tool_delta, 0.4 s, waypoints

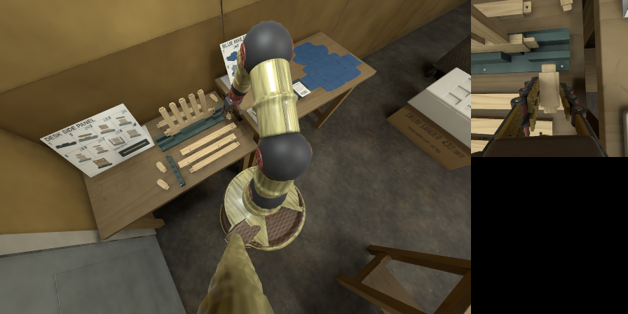R -54 816 656, -28 94 22, 83 12 55, 33. Base. Camera 955, 0 92 39, 100 0 0

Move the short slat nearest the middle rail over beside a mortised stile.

R366542518487487498491 B500500500
